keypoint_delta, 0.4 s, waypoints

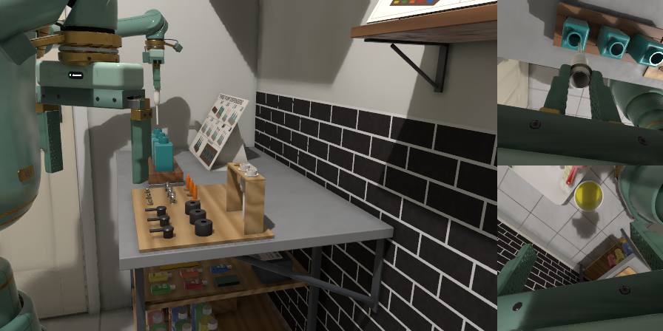R -179 118 460, -1 100 0, -96 0 29, 110. L -326 63 1447, 1 100 0, 31 0 -95, 23. Base. Camera 375, 1 23 97, 100 -3 0

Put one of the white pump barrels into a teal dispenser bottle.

R500500500 L493500511493501523507501479
